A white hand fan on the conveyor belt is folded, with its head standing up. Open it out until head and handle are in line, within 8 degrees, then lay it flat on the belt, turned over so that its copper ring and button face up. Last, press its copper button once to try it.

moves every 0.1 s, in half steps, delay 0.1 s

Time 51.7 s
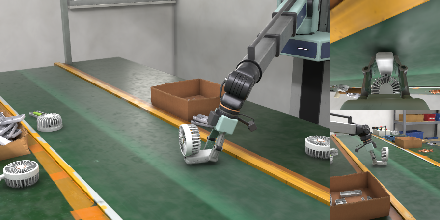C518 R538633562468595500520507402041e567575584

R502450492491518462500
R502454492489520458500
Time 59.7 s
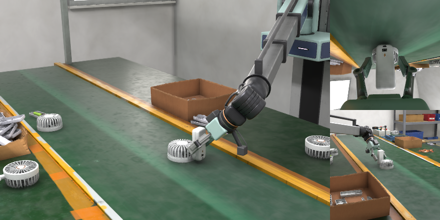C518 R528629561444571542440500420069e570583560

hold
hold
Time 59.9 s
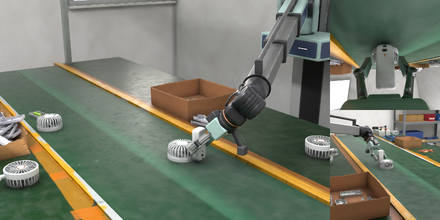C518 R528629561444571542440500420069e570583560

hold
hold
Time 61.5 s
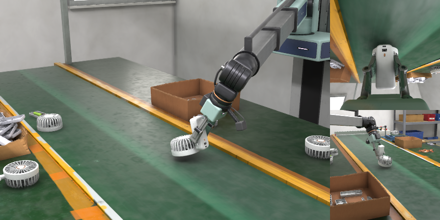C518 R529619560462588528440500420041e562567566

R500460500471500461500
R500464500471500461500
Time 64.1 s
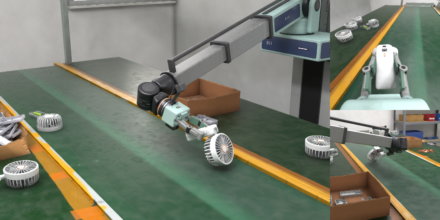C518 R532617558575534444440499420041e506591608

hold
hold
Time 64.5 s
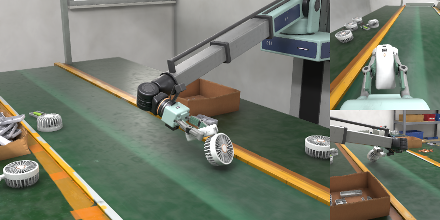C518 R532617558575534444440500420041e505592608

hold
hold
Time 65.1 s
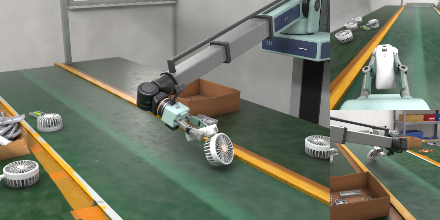C518 R532617558575534444440500420041e505592608

R479514517498500500500
R471518521
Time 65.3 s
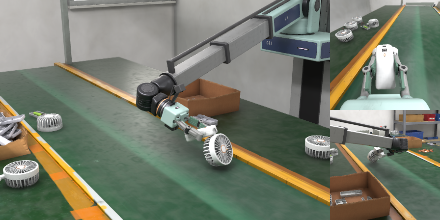C518 R530618559575534444440500420041e504593609

R467518525
R465518525500500502500
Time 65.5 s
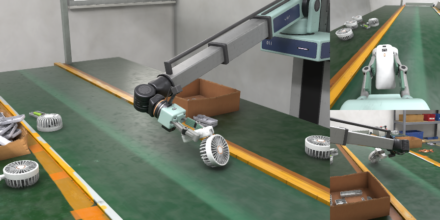C518 R528619561575534443440500420041e503593610

R463518527504500506500
R463520527508500510500
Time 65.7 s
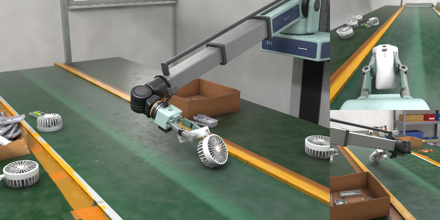C518 R525620563575534443440499420041e500595612

R463520527510500514500
R465522527513500518500
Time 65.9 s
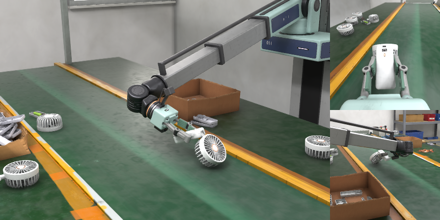C518 R522622566574537444440500420041e497595614

R465524527517500521500
R467526525519500525500
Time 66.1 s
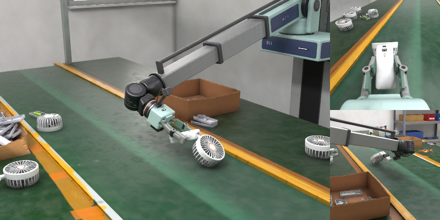C518 R519624568572542445440499420041e496594615

R469530523523500529500
R471534521523498531500
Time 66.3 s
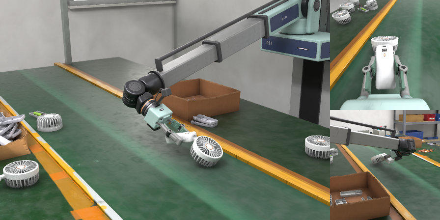C518 R515626571568553449440499420041e494591616

R477536517525498533500
R482534513525498533500
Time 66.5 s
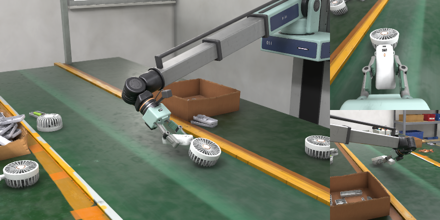C518 R513629572564560452440499420041e495590616

R488528508521500527500
R494520506515500521500
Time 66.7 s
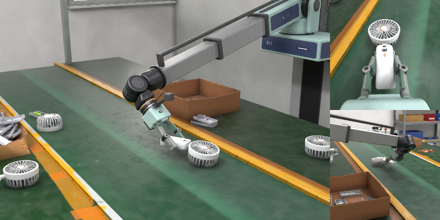C518 R512632573558569457441500419041e496588615

R498512502508500512500
hold
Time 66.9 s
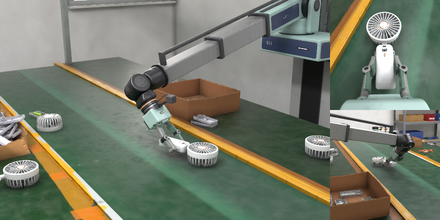C518 R511633574554574459441499420041e498586614

hold
hold
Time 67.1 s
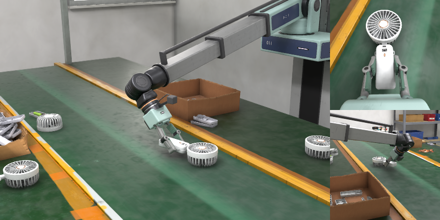C518 R511633574553575460440499420041e498586613

hold
hold
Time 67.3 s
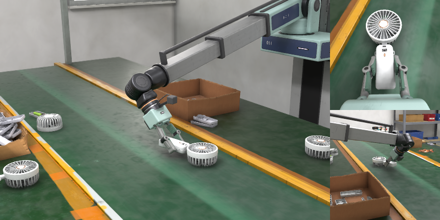C518 R511633574553575460441500420041e498586613

hold
hold
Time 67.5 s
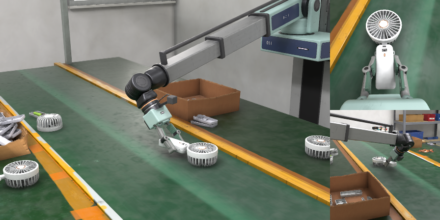C518 R511633574553575460441500420041e498586613

hold
R500504500498500498500
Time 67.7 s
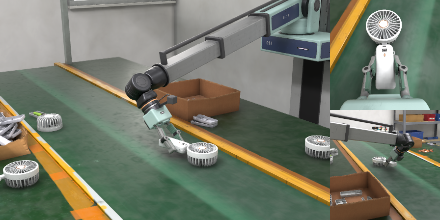C518 R511633574553575460441500420041e498586613

R500506500496500494500
R498510500494500490500
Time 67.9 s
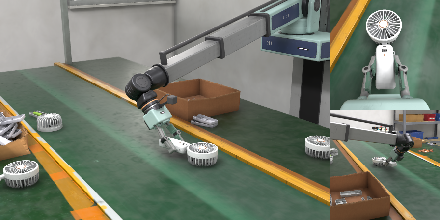C518 R511634574554573459441499420041e498587614

R496512502490500486500
R496514502487500484500
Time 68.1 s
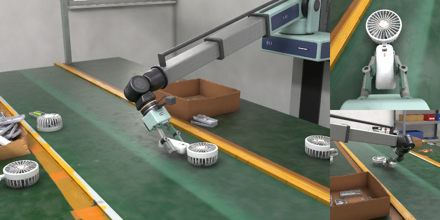C518 R511634574557571458441500419041e496589614

R496514504487500484500
R496512504490500486500
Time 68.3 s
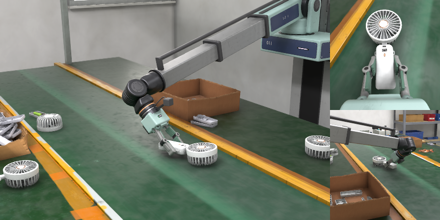C518 R511636574560567456441499420041e495591615

R496508502492500488518
R498506500
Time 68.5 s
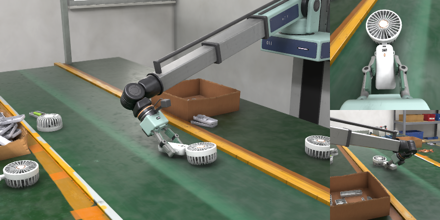C518 R511637574563562453441499420041e493595617

hold
hold
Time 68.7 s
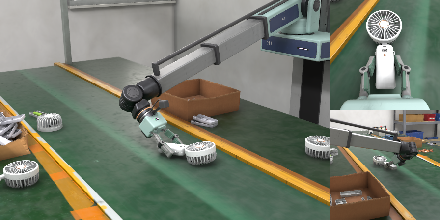C518 R510637574564561452441499420058e492596618

hold
hold
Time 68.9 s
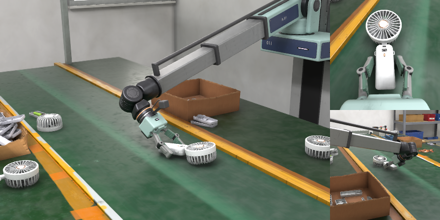C518 R510637574564561452441499420059e492596617

hold
hold
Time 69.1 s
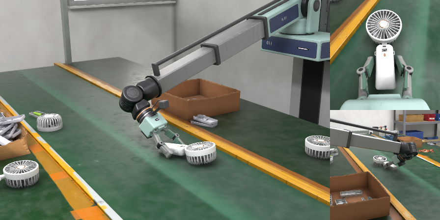C518 R510637574564561452441499420059e492596617

hold
hold
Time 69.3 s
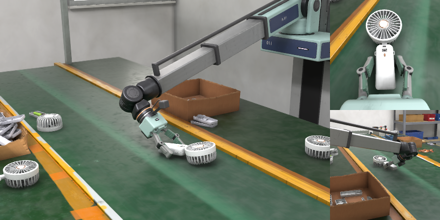C518 R510637574564561453441499420059e492596617

hold
hold
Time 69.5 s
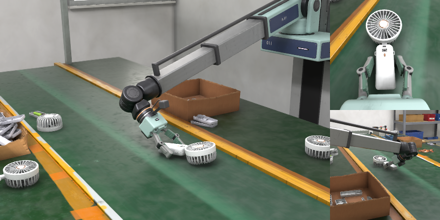C518 R510637574564561453441499420059e492596617

R500490502504500506500
R500478502510500514500
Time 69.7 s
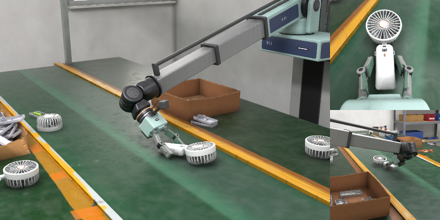C518 R510637574564561453441499420059e492596617

R500462500517500523500
R502454498523500531500
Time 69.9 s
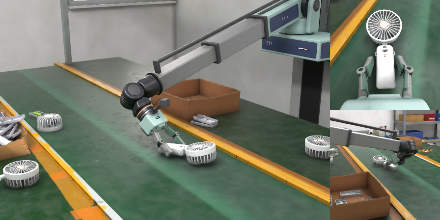C518 R510635574561565455441500420059e493594617

R502454498527500535500
R504460498527500537460
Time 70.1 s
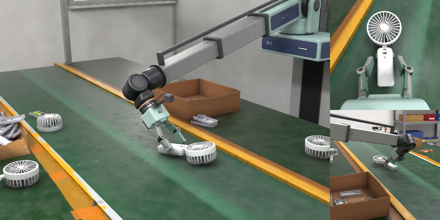C518 R511630574553576461441500420059e498582614

R504466496527500537460
R504474496527500539460
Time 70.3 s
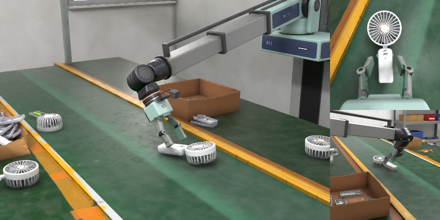C518 R511628574546582466441500419056e500579612

R504482496529500539460
R506490496529500539476
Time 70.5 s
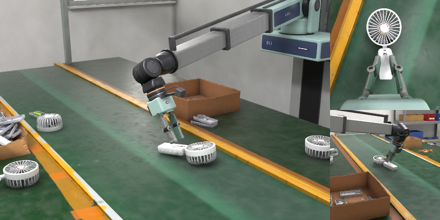C518 R511626574537589472441500419019e506573608

R504496496529500537500
R504502496527500537500
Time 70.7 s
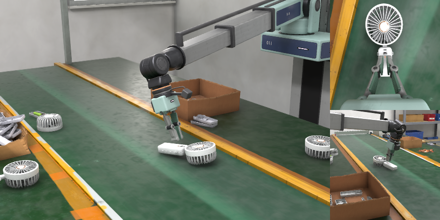C518 R512625573524595482441500419000e514567602

R504512498521500529500
R506518496515500519500
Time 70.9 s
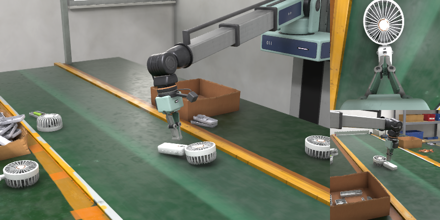C518 R512625573516598488441500419000e517566600

R504522498
R504522496
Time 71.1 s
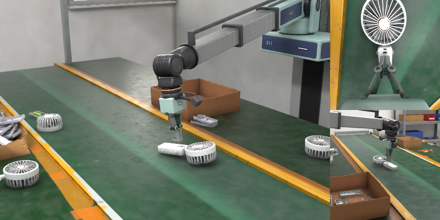C518 R512627573511599492441500419000e521567597

R502520498500500502500
R502514498
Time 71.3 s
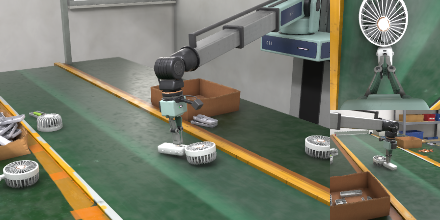C518 R513629572510599493441500419000e522568596

R502508500
hold
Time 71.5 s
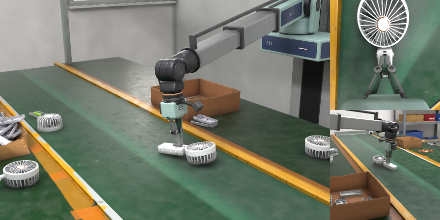C518 R513630572510599492441500419000e522570596

hold
R500504500
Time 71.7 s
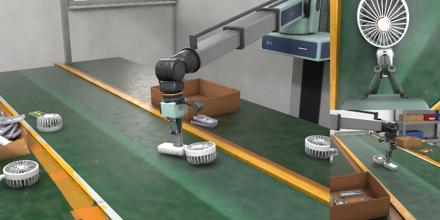C518 R513630572510599492441499419000e522570596

hold
hold
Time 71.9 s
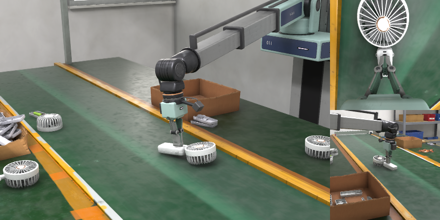C518 R513630572510599492441499419000e522570596

hold
hold
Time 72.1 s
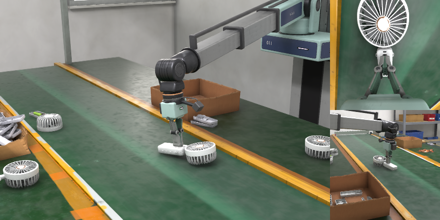C518 R513630572510599492441499419000e522570596

R500488502
R500468504
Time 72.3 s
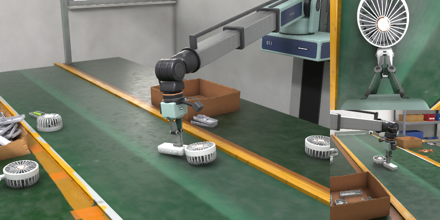C518 R513630572510599492441499419000e522570596

R502442506494500504500
R504420508488500508540
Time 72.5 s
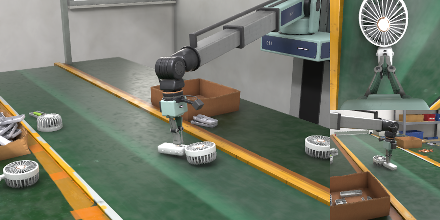C518 R513627573510599492441500419000e522568596

R512410512481500515540
R520406513477500517540
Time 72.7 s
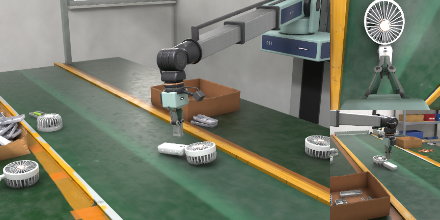C518 R513618573506599487441493420006e525559601

R533410515473500519540
R539416515473500519540
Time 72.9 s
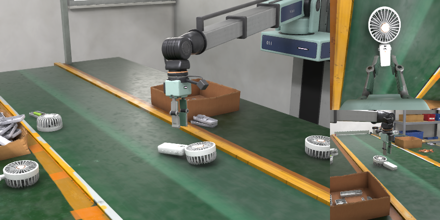C518 R515612574502598482441486420041e528556603

R539432515477500517540
R532448513482500513539
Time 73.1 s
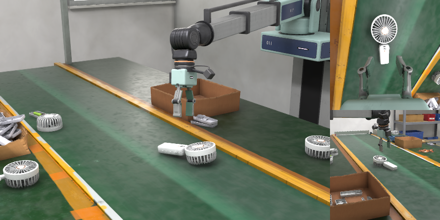C518 R519604576495596472443475422080e537548612

R522470507490500508500
hold
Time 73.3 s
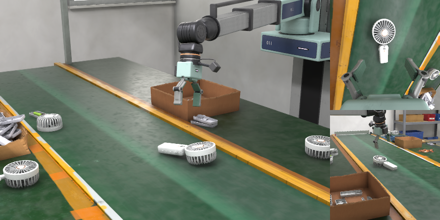C518 R521600577492595469443470423096e541546615

R504498500
hold
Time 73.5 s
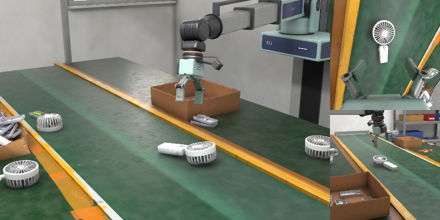C518 R522600577492594468444469423096e541545615

hold
hold
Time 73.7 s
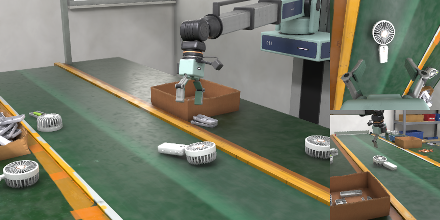C518 R522600577492594468444469423096e542545615

hold
hold
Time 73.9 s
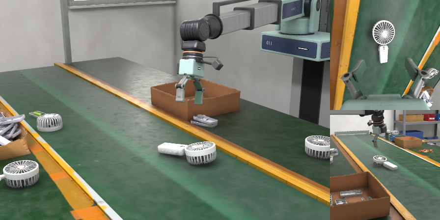C518 R522600577492594468444469423096e542545615

hold
hold
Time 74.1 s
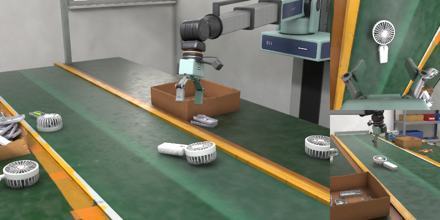C518 R522600577492594468444469423096e542545615

hold
hold
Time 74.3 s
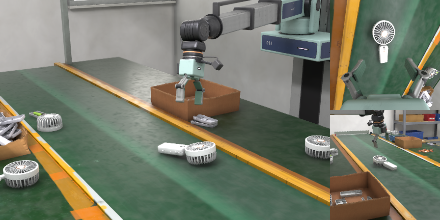C518 R522600577492594468444469423096e541545615

hold
hold
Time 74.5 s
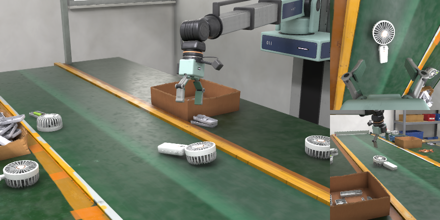C518 R522600577492594468444469423096e541545615

hold
hold
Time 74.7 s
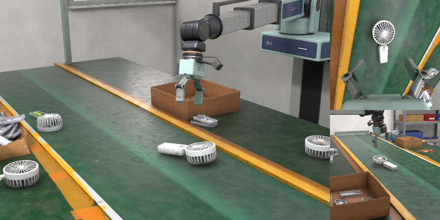C518 R522600577492594468444469423096e541545615

hold
hold
